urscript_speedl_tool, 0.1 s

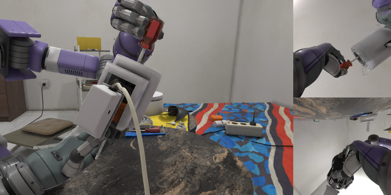R -60 135 342, 72 -70 2, 22 26 94, 75, tips 23 4 124, 21 95 125, 5 94 125, -12 93 122. L 3 -30 368, 47 24 -85, 81 27 52, 19, tips 16 -29 124, 23 -63 125, 6 -63 124, -10 -43 55. Camera 375, 0 23 97, 100 -2 0

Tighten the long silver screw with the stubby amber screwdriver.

speedl(in_tool([0.000, 0.001, 0.000, 0.00, 0.00, 0.00]), a=5) # right
rq_move(94) # right
set_thumb([0.000, 0.000, 0.000]) # right
set_index([0.000, 0.000, 0.000]) # right
set_middle([0.000, 0.000, 0.000]) # right
set_ring([0.000, 0.000, 0.000]) # right
speedl(in_tool([0.001, -0.006, 0.023, -1.13, 0.47, -0.09]), a=5) # left
rq_move(244) # left
set_thumb([0.000, 0.000, 0.000]) # left
set_index([0.000, 0.000, 0.000]) # left
set_middle([0.000, 0.000, 0.000]) # left
set_ring([0.000, 0.000, 0.000]) # left
